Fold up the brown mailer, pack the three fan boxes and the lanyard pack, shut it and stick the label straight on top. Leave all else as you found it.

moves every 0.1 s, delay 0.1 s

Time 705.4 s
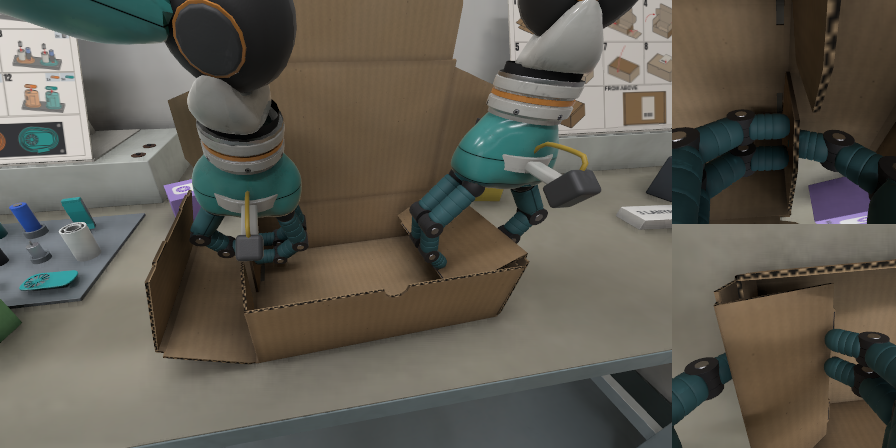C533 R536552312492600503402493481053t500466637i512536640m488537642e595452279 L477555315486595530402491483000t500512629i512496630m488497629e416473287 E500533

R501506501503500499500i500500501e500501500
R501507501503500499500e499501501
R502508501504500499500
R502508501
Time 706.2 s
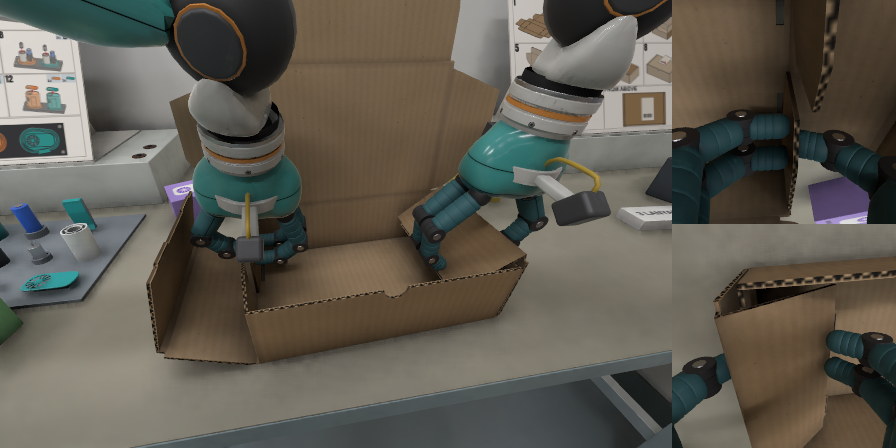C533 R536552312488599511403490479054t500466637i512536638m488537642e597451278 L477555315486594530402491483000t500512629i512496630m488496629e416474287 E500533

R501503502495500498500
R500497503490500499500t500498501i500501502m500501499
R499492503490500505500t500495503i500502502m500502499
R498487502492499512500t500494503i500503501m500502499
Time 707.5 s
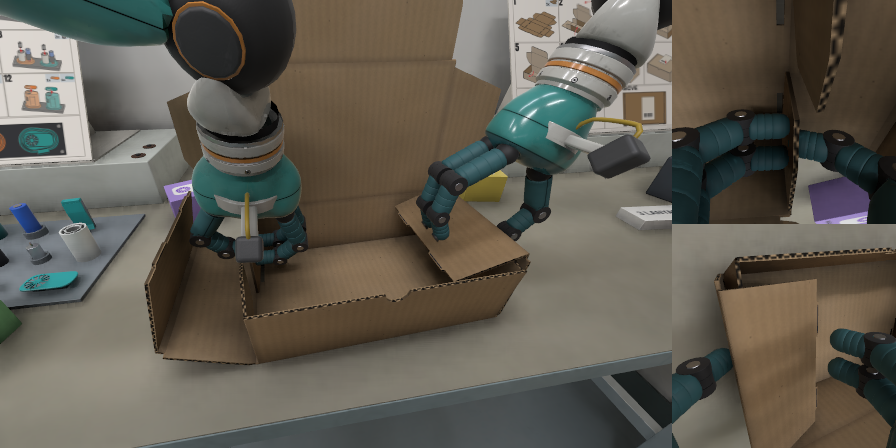C533 R534546312460591492410459482064t500457640i512538639m488538640e608459272 L477555315486595530402491483000t500512629i512496630m488497629e416473287 E500533

R498505501500500499500i500495495m500496494
R498506500500500498500t500506500i500499501m500499501
R498506500500500497500t500515498i500495501m500495501
R498506500501500497500t500524494i500489499m500489500e494497505
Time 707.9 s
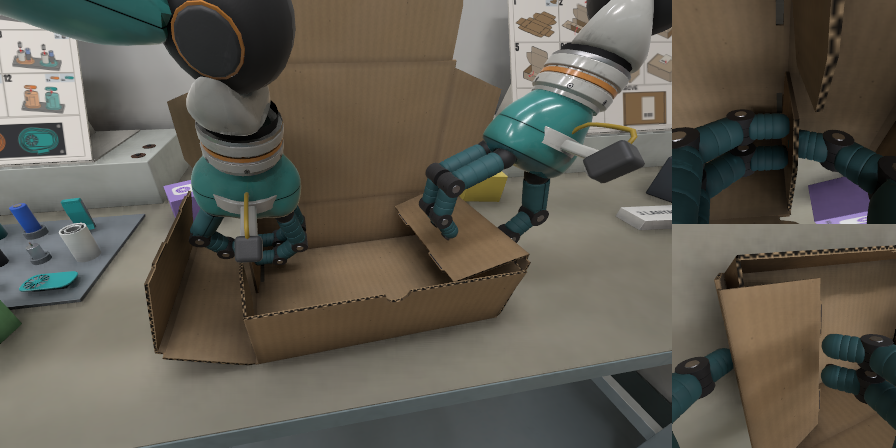C533 R534547312461592492410460482057t500458640i512532632m488532632e607460272 L477555315486595530402491483000t500511629i512496630m488496629e416473287 E500533

R496505500501500498500t500528491i500485496m500485496e494496504
R495502500500499498500t500522493m500488497
Rt500493500i500508499m500507498
Rt500493492i500511499m500511498
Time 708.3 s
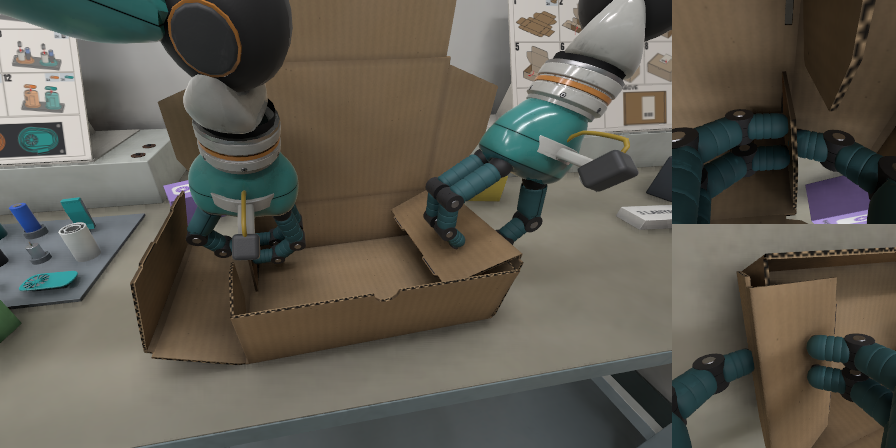C533 R535549312465593493408464482032t500473637i512522631m488522632e605458274 L476555315486594530402491482000t500512629i512495630m488497629e416473287 E500533

Rt500493490i500512499m500512498
Rt500498491i500504500m500504500
R500501500t500499495
Rt500501500m500498501
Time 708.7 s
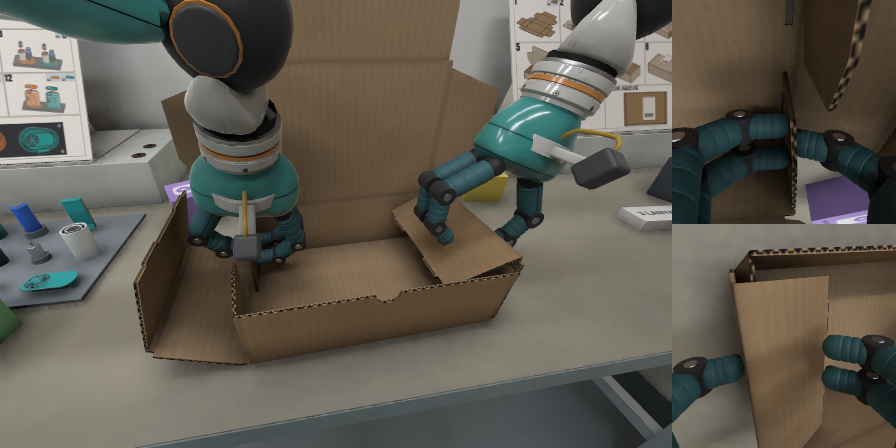C533 R534549312465593493409464481050t500466629i512532630m488532630e605458274 L476555315486594530402491482000t500512629i512495630m488497629e416473287 E500533

Rt500503502i500499500
R499502500501501495500t500503503
R498504499502502489500
R497504499503501487500 L501506499
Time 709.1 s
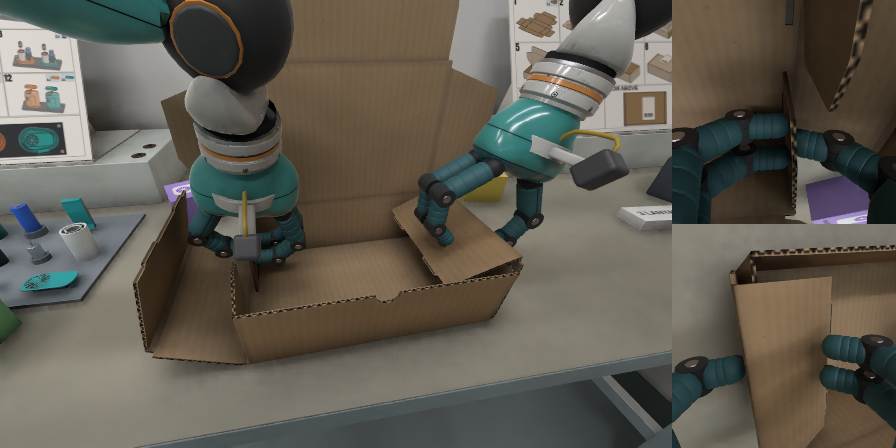C533 R534549312466594493408465482048t500467628i512532631m488531631e603457275 L476555315486594530402491482000t500512629i512495630m488497629e416473287 E500533

R498504499503500486500 L501505499
R498504499502500488500 L501504499
R498504500502500490500t500502501 Lm500513490
R497503500502500493500t500503500 L501503499
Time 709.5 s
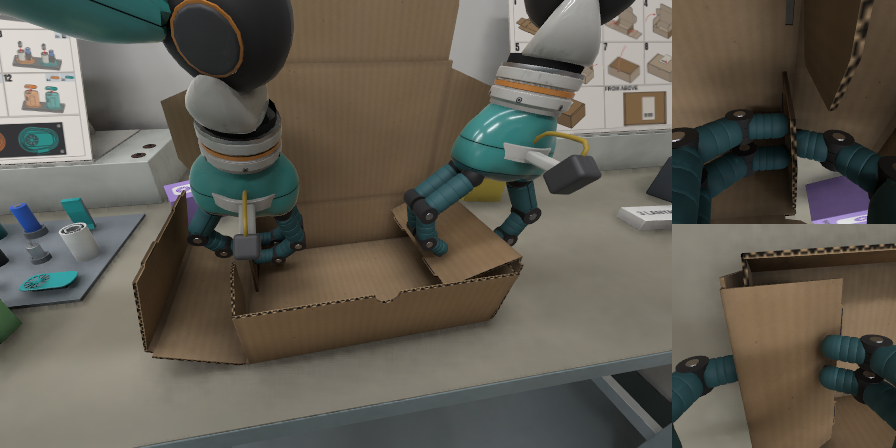C533 R534550312486599497403486481048t500466630i512531631m488531631e595453279 L476555315486595529402491482000t500512629i512495630m488497629e416473287 E500533

R497502500501500496500
R497502500t500504500
Rm500501500
Rt500505499
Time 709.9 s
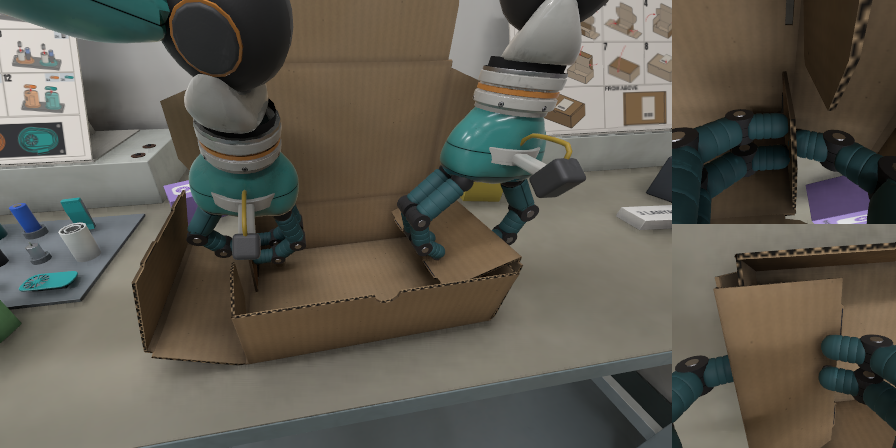C533 R533551312493600499402493481048t500466630i512531631m488530630e591452281 L476555315486595529402491483000t500512629i512495630m488497629e416473287 E500533

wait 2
R498503499502500497500t500501500m500495500
R499504498505501495500e488492504
R499505499507501494500t500503500i500498500m500498500
R501507499507500494500t500511497i500493498m500494498
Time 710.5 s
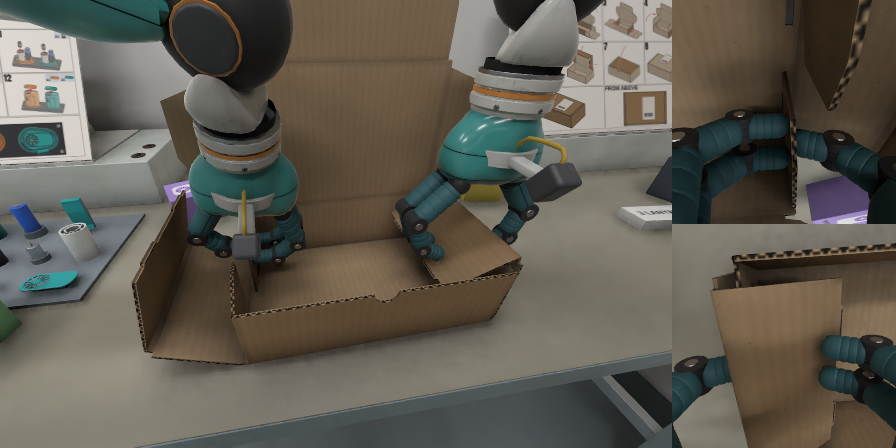C533 R533551312496600503402497482049t500465630i512531630m488530630e589450281 L476555315486595529402491483000t500512629i512495630m488497629e416473287 E500533

R503509500506500496500t500519493i500488496m500489496
R504511500505501497500t500523491i500485496m500486495
R505513500505501498500
R505514500504500498500 L502504499
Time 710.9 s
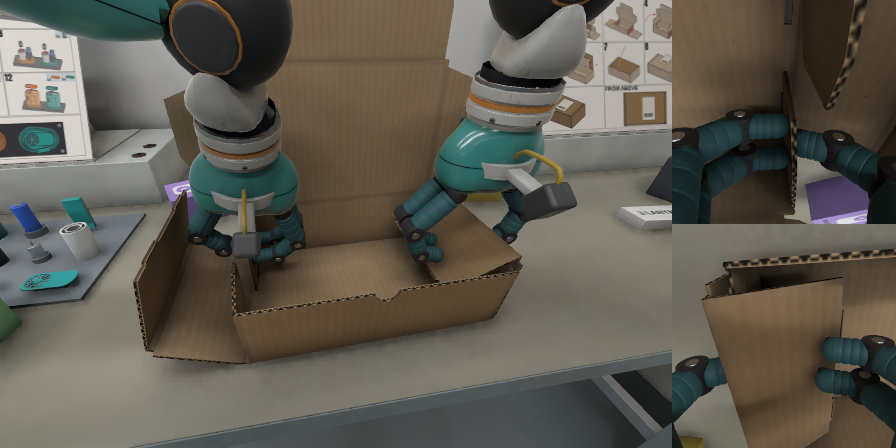C533 R533551312501599512402503482045t500467630i512531627m488526627e587447282 L476555315486595530402491483000t500512629i512495630m488497629e416473287 E500533

R505514500502500498500t500519492m500491499
R505513500501500498500
R505513500
hold
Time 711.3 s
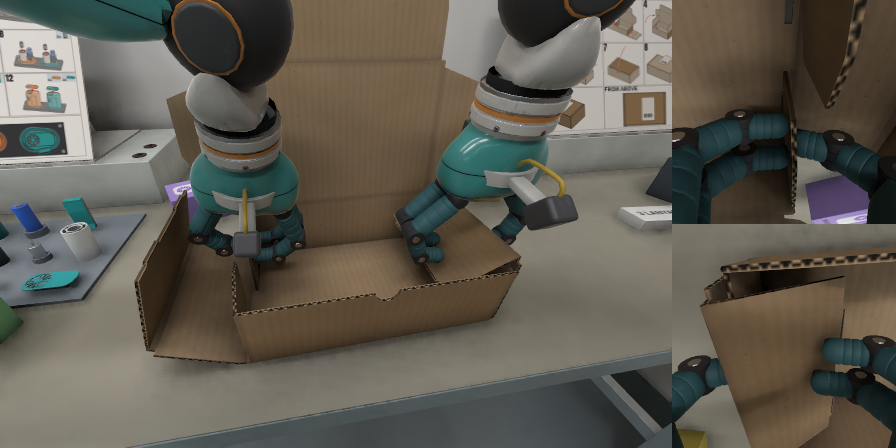C533 R534552312500599517402503482043t500468629i512531626m488524626e588447282 L476555316486595529402491483000t500512629i512495630m488497629e416473287 E500533

R505512500499500498500m500492499
R503506501496500499500t500515495i500488500m500495501
R501500502494500501500t500507499i500494503m500501503 L502505499
R502497502493500502500t500501500i500499503m500505504
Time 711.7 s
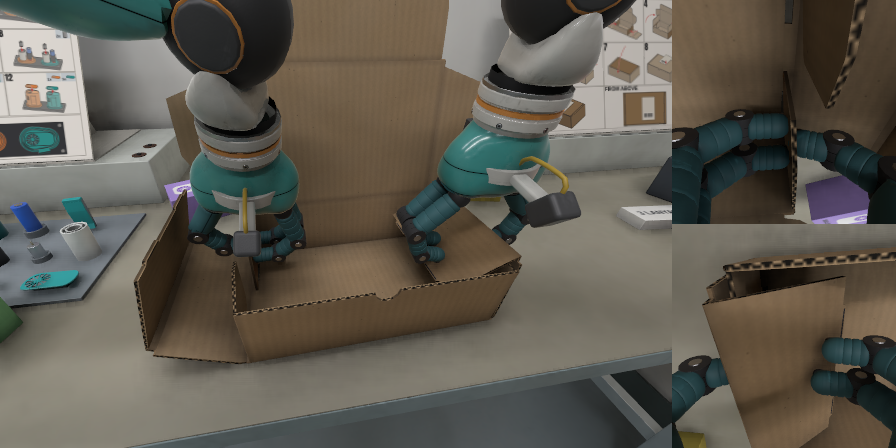C533 R534551312499599514402502482042t500468629i512531627m488525627e588447282 L476555315486595529402491483000t500512629i512495630m488497629e416473287 E500533

R502494502493499502500t500501500i500500503m500506504
R501494502495499501500t500500499m500506503
R499495501497500500500
R497498500499500498500t500501499m500501500
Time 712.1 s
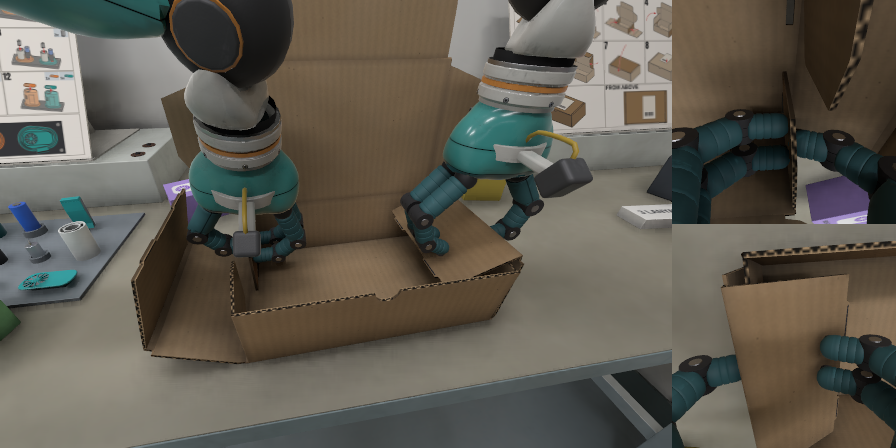C533 R534549312496600505402497482045t500468630i512531631m488529631e591448280 L476554315486595529402491482000t500512629i512495630m488497629e416473287 E500533

R495500499500500497500
R494501500501500497500m500499499e487496504
R494502500501500496500t500503499
R494502500501500496500t500505499
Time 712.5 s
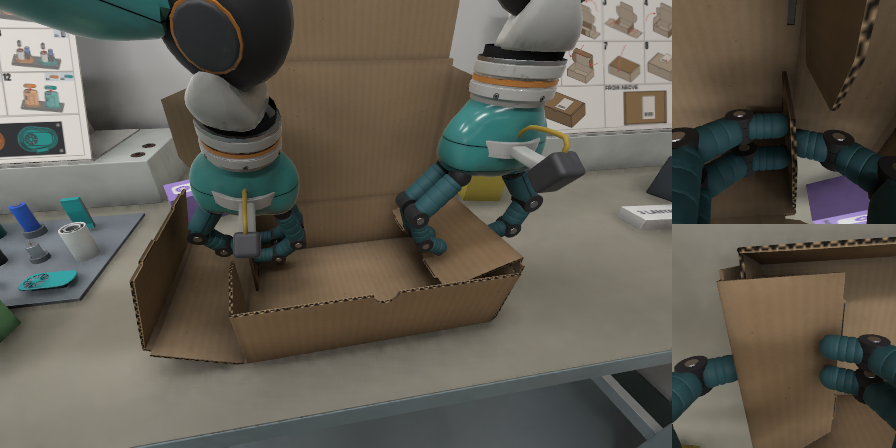C533 R533549312498600503402499482048t500466630i512530631m488531631e588447281 L476555315486595529402491483000t500512629i512495630m488497629e416473287 E500533

R493502500501500496500t500506499
R494501500t500507498
Rt500508498
Rt500509498
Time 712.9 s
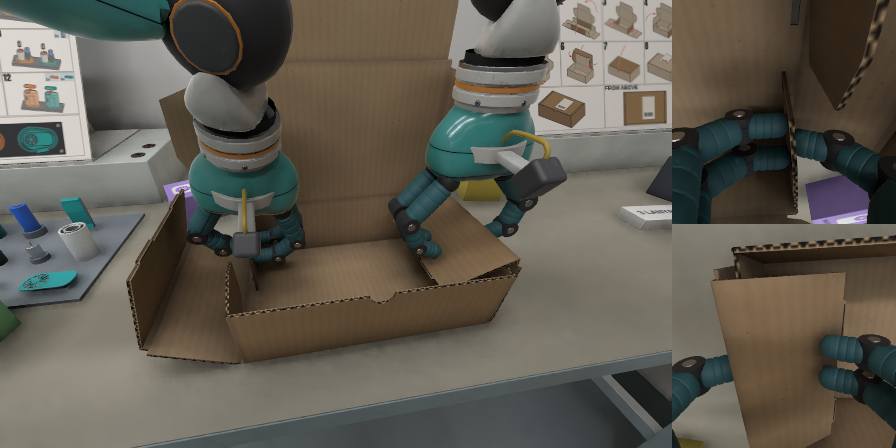C533 R532549312505600505402505482049t500464630i512530631m488531631e584446283 L476555315486594529402491482000t500512629i512495631m488498629e416473287 E500533

Rt500510498
hold
R499501501499500501500t500510497i500500499
R502501501499501502500t500511497
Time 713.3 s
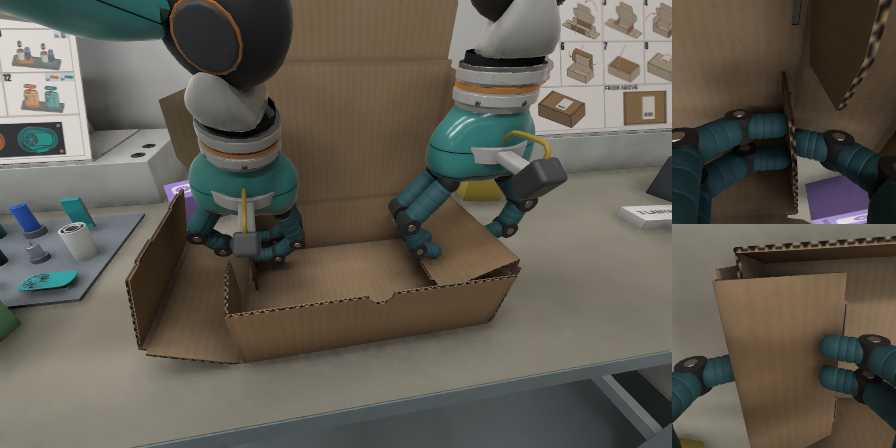C533 R532549312505600505402505483048t500465630i512530631m488531630e584446283 L476555315486594529402491482000t500512630i512495631m488498629e416473287 E500533

R503502501t500506499i500499499 L502504499498501500500
R503502501t500503499i500496499m500497499 L502503499496501500500
Rt500503499i500494499m500495499 L501502500495501500500t500483489i500515490
Rt500501499i500495499m500497499 L501501501495501500500
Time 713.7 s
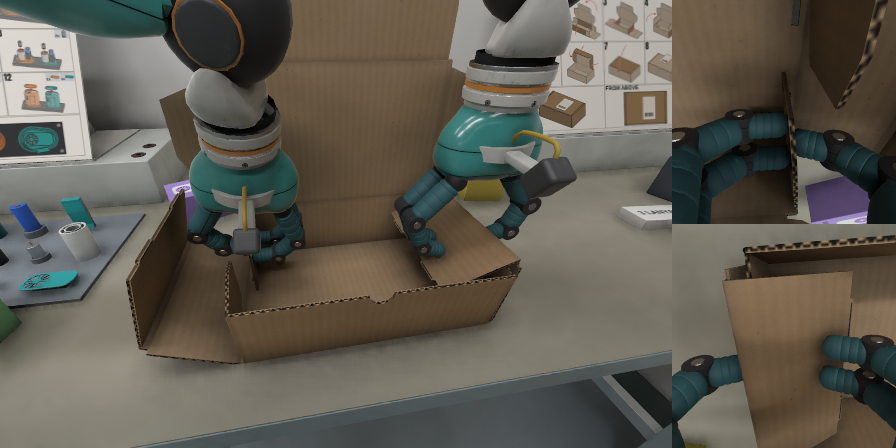C533 R534549312503600504401503483044t500469630i512532630m488530630e586447282 L476555315486595527402491482000t500512629i512495631m488497629e416473287 E500533

Rt500502499i500495500m500497500 L501501501496501500500
Rt500501499i500497500m500499500 L501500501496501500500
R499501500500500501500t500501500 L501501501
R497500500
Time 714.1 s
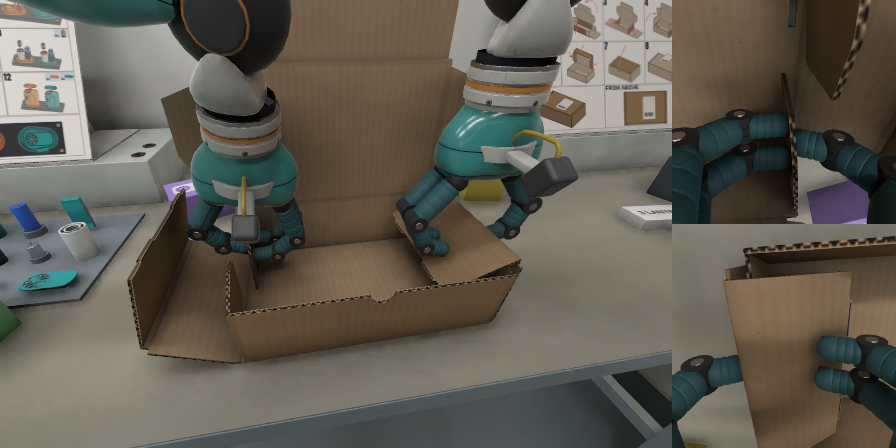C533 R534549312503600504401503483041t500469629i512528630m488527630e586447282 L476554315487597522402490484000t500512629i512495631m488497629e416473287 E500533

R496499500500500502500i500499501m500501501
R495500500500500502500t500499500i500500501
R496501499
R496501499
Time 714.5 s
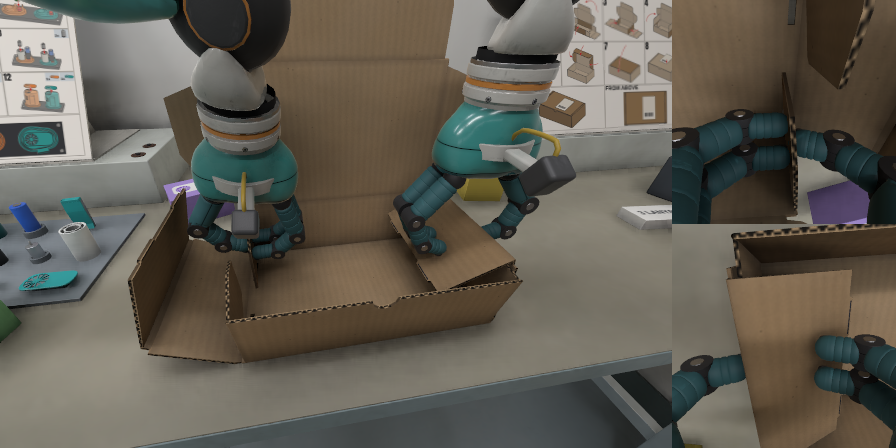C533 R533549312500600504401501484042t500469630i512527630m488528630e587447282 L476554316487597521402490484000t500512629i512495631m488497629e416473287 E500533

Rt500501500
Li500515488
hold
hold
R503503499500500502500t500506498i500497499m500497499 L501503499500500500500
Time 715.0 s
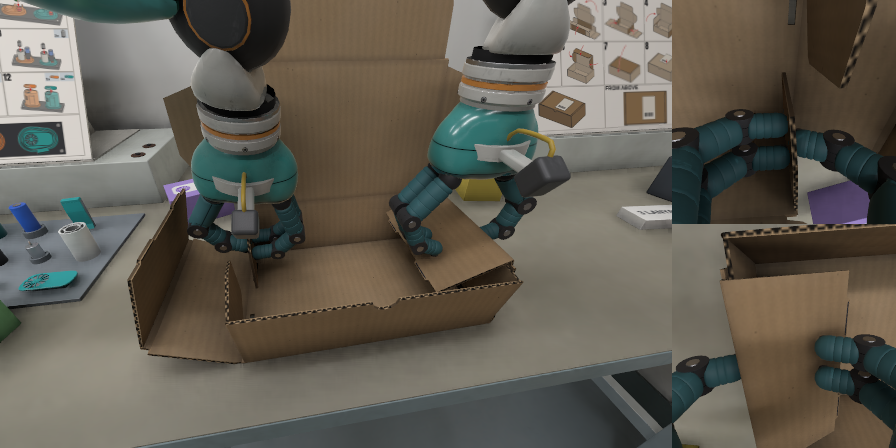C533 R532549312500600504401501484044t500466630i512527630m488528631e586447282 L476554316487597521402490484000t500512629i512495631m488497629e416473287 E500533

R506505498501500504500t500513496i500492497m500492497 L501503499501500500500
R506508498503500505500t500519493i500486495m500487495 L502504498502501501500
R504509498505500504500i500486495m500488495 L502504498503501501500
R503512498505500502500t500514496i500487497m500492498 L501504498
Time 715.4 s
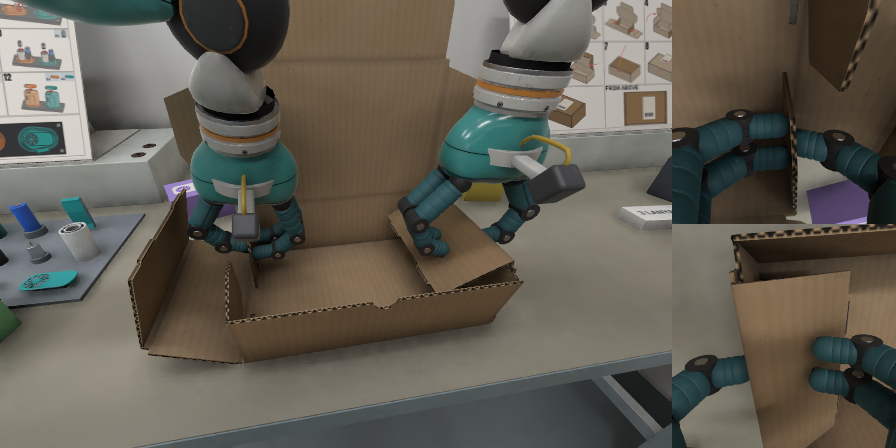C533 R533550311496600506401497484035t500472628i512526629m488524629e590448280 L476554316487597523402491483000t500512629i512495631m488497629e416473287 E500533

R504514498505500501500t500511497i500490498m500495500
R504517499505500500500t500508498i500492499m500498501e499504502
R505520499505499500500t500505500i500494501m500500502e497506503
Rt500502501i500496502m500502503
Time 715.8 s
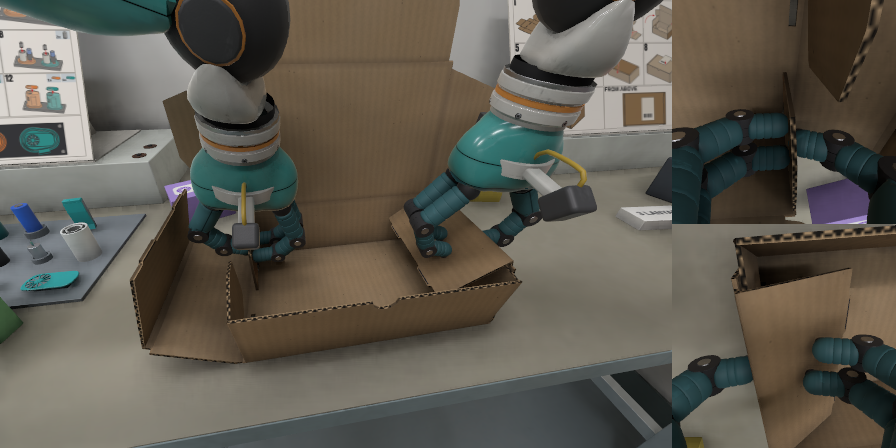C533 R533550312491598516402494483031t500474627i512525627m488519626e592447279 L476555316487596526402491483000t500512629i512495631m488497629e415473287 E500533

Rt500501501i500498504m500505504
hold
hold
R506508499495499503500t500502500i500499504m500502503
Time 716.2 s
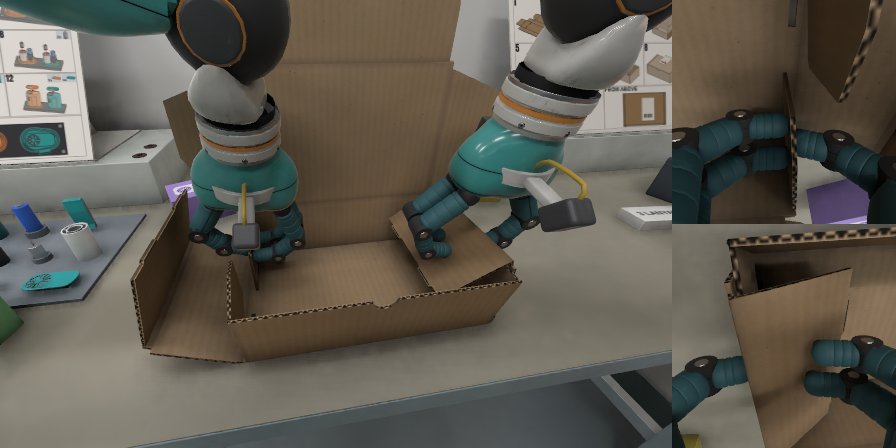C533 R533551312490598518402493482033t500472628i512524624m488520625e593447279 L476555316487596526402491483000t500512629i512495631m488497629e416473287 E500533

R506500499490501509500t500501500i500499502m500499500
R508496497485515512500t500499500i500500499m500498498
R509493495484529511500t500497500i500501499m500499498
R508493491488533509500t500496500i500503501m500501499e518498487
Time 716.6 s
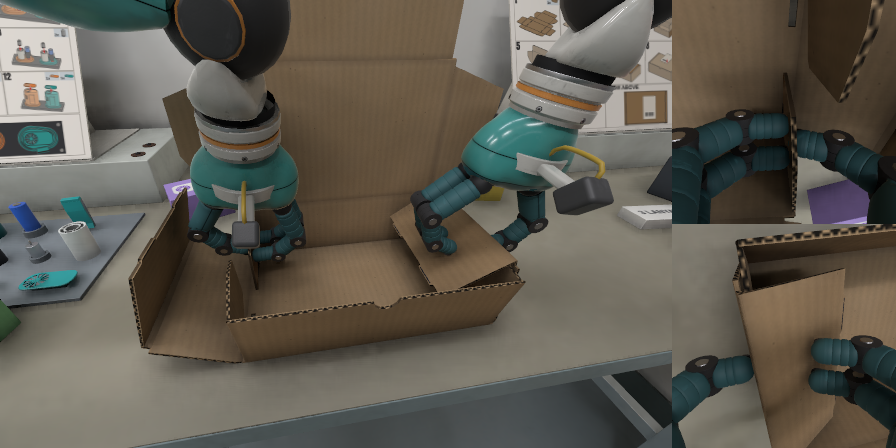C534 R534550311479598506402479493034t500472628i512524626m488523627e599449276 L476554315487596525402491483000t500512629i512495630m488497629e415473287 E500533

R506495488495530508500t500495500i500504504m500503500e515491487
R505496487498524506500t500493506i500513517m500515514
R504498487499519504500t500490512i500510515m500519518
R503498489499517503500t500492512i500506509
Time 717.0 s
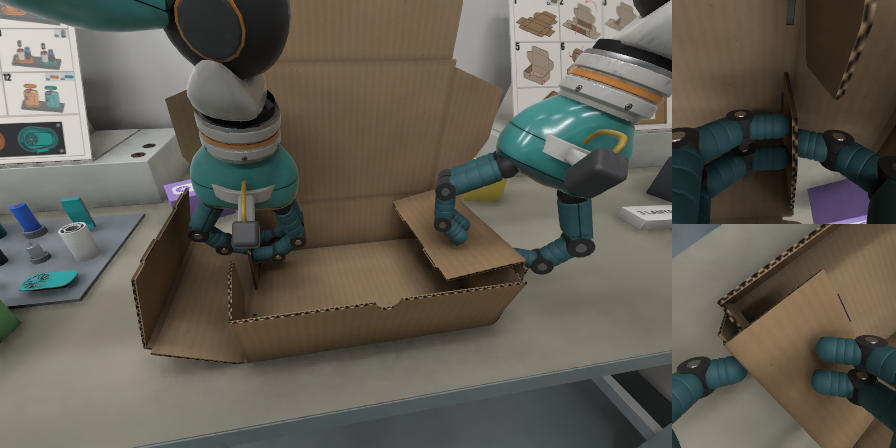C533 R537547306469595507412469536045t500467629i512530632m488527629e606447271 L476554315487596525402491483000t500512629i512496630m488497629e415473287 E500533

R503500489499516502500i500504503m500513509
R502500490499514501500i500504502m500507505
R500501490499513500500
R497501490499516501500m500499501
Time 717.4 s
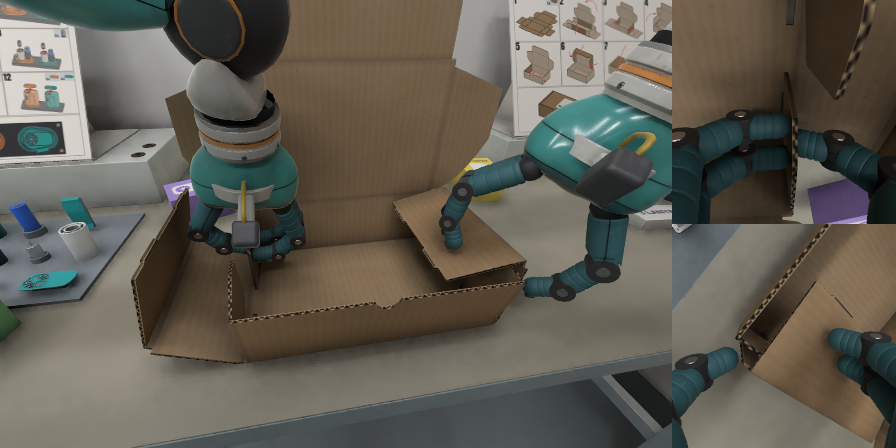C533 R538546302469594514424466556068t500459642i512539642m488548646e608444268 L476554315487596525402491483000t500512629i512496630m488497629e415473287 E500533

R496502491500520502500t500499499m500496499
R494502494500524503500t500499500m500494499
R493502498500525502500m500492498
R492502501500524501500m500491498
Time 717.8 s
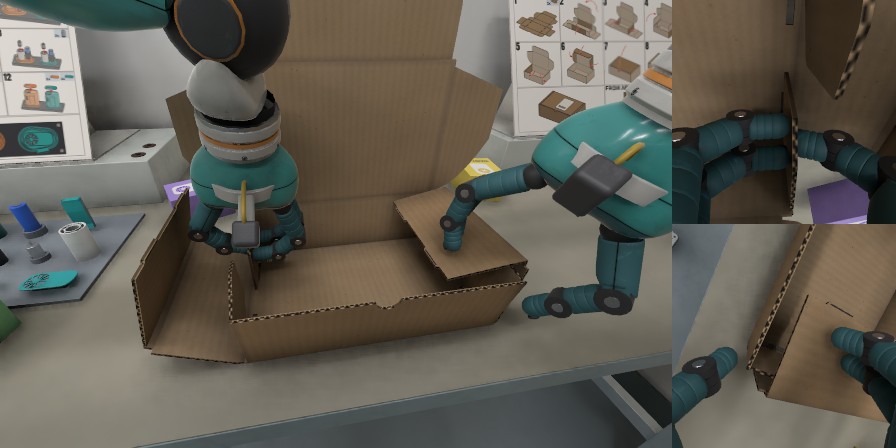C533 R536546298471593523444464575070t500458641i512541643m488549646e610447267 L476554315487596525402491483000t500512629i512496630m488497629e415473287 E500533

R493502502500522501500m500491497e492510509
R496502501499514501500m500492498
Rm500492498
hold
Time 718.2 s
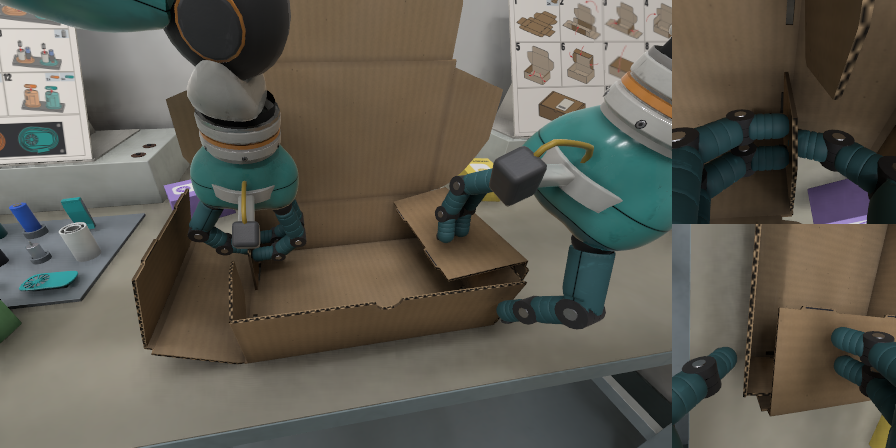C533 R533546299477592531468463587067t500458642i512541643m488544643e608451270 L476555315487596525402491483000t500512629i512496630m488497629e415473287 E500533

R501503500m500493499
Rt500503497i500496494m500492494
R501503501500503500500t500508492i500488488m500486488 L501504499501500501500
R502504501500506500500t500512488i500489489 L501505498502500502500
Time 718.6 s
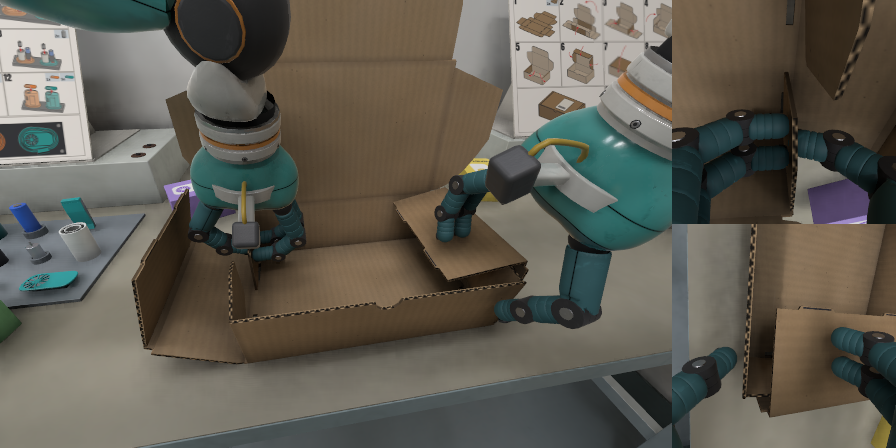C533 R533546299477592531469463587065t500458641i512539642m488541641e608451270 L476555315487596525402491483000t500512629i512496630m488497629e415473287 E500533

R501504501501503501500i500490493m500489493 L500506498502500502500
R501504501503499501500t500504498i500492498m500491498 L500506498502500501500
R500504502504497501500t500504505i500499500m500498500
R500505501504496502500t500509505i500496499m500493499
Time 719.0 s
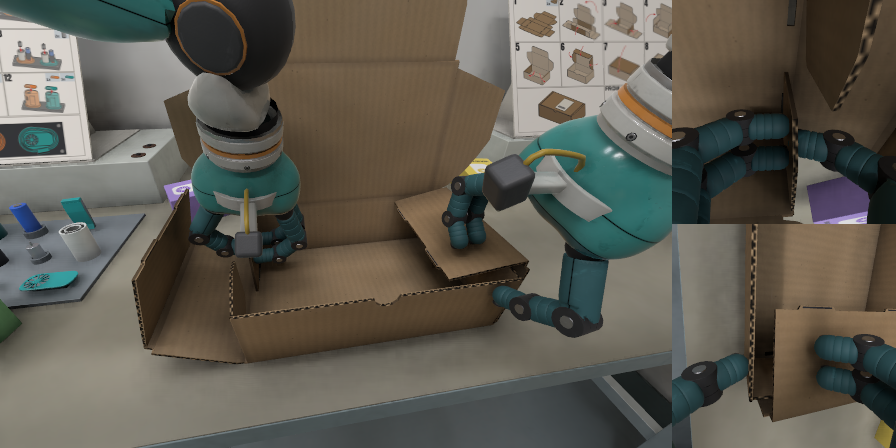C533 R533547300478591535472460587041t500469631i512526631m488528631e608453270 L476555315486595529402491483000t500512629i512496630m488497629e416473287 E500533

R500504501504495502500t500517501i500492497m500490497
R500504501504494502500t500515498m500490497
R500503502505494502500t500514494i500484494m500482494
R501501502506494503500t500510487i500488496m500485496
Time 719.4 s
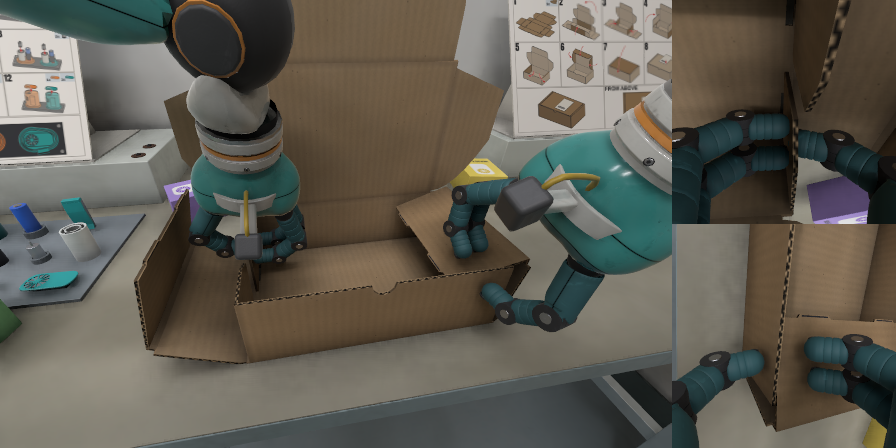C533 R533548300473588539468454583023t500480635i512519629m488521629e611456269 L476555315486595529402491483000t500512629i512496629m488497629e416474287 E500533

R501501501506492503500t500506490i500492499m500490499
R501501501505491503500t500501495i500497501m500497502
R501502500503492502500t500497502i500498501m500501504
R501503499500494500500t500495503
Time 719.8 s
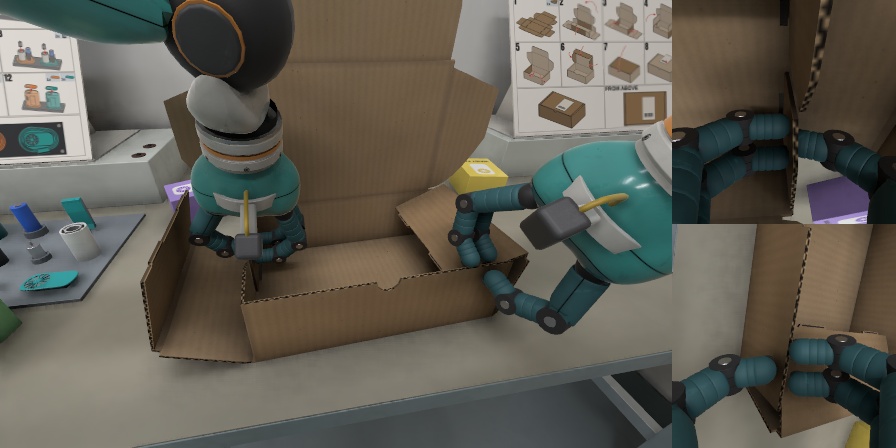C533 R533548300466584542462447575007t500486626i512511627m488510626e615458265 L476555315486595529402491483000t500512629i512496629m488497629e416473287 E500533

R501504500495498497500t500495503i500499500m500503503
R500505502492501494500
R500505503490503494500t500498501i500502502m500501502e479483515
R501505503490503494500t500499500i500503502m500502503 Li500514491m500513491
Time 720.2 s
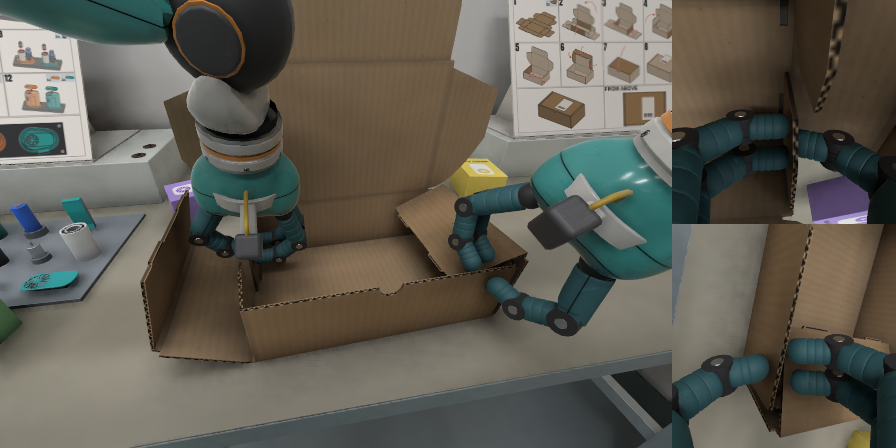C533 R533548300466586537456451575012t500481629i512510628m488511627e613455267 L476555315486595529402491483000t500512629i512496629m488497629e416474287 E500533

R501505502493502496500
Rt500501500i500500501m500500504
Rt500498500i500509501m500511505
Rt500496501i500509501m500513506
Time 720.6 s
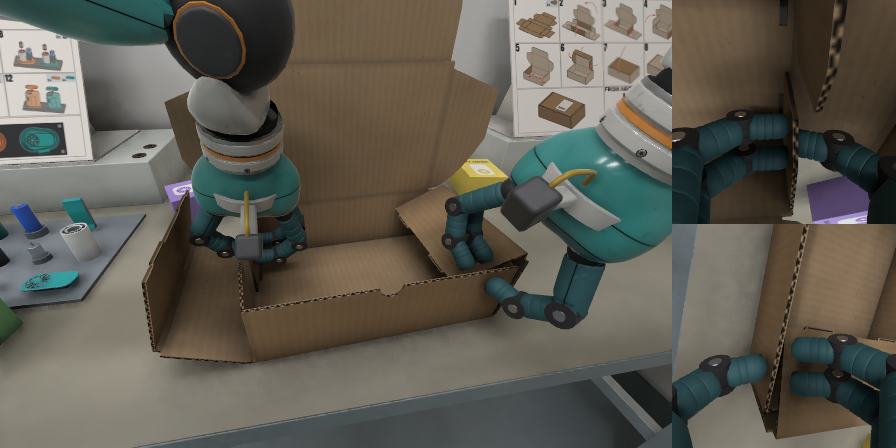C533 R533549300472591530456460580014t500480629i512513630m488511626e607450270 L476555315486595529402491483000t500512629i512496629m488497629e416474287 E500533

Rt500496500m500515506
Rt500498500i500504500m500514506
Rm500511505
Rm500507504
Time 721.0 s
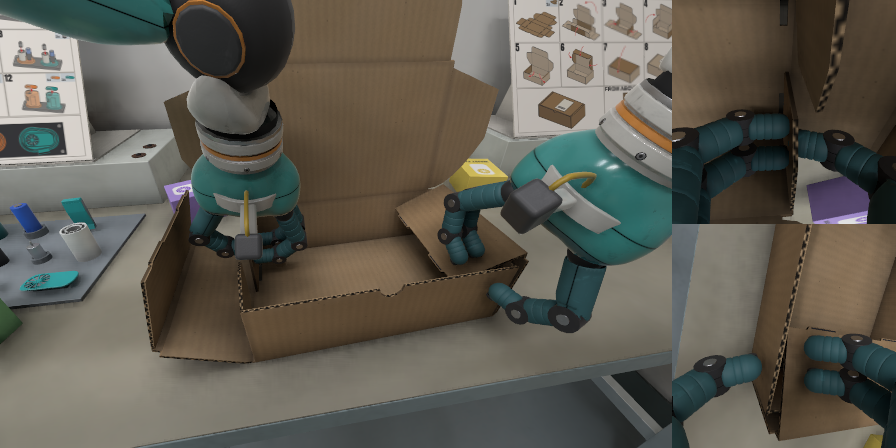C533 R533549300472591530456460580028t500477629i512521631m488522629e607450271 L476555315486595529402491483000t500512629i512496629m488497629e416474287 E500533

R501502500496501498500t500492500i500509500m500513502
R501501498492501494500t500487505i500515507m500519507
R501501498492501494500t500486508m500519508 L500506499
R501502498495500496500i500509506m500517508
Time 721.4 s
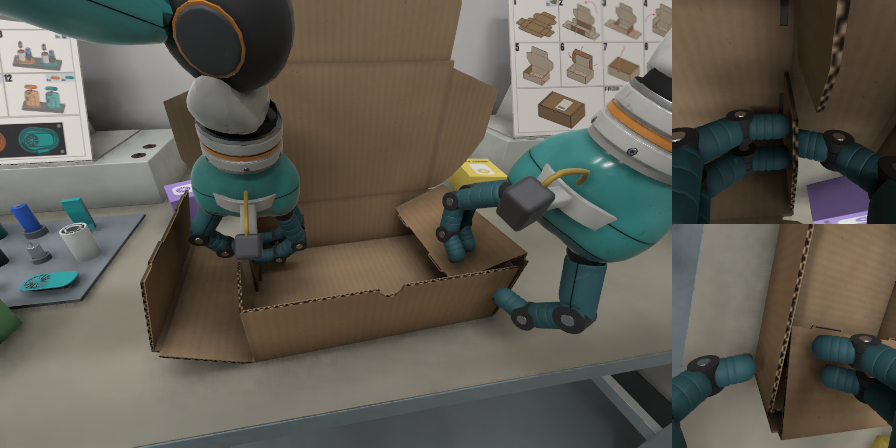C533 R533549299476594525455466583045t500470630i512529632m488536633e604448272 L476555315486595529402491483000t500512629i512496629m488497629e416474287 E500533

R503502499497497498500t500496503
R503502500498494499500i500502501m500504503
R504502501497491498500m500497502
R504502501496489497500m500493501
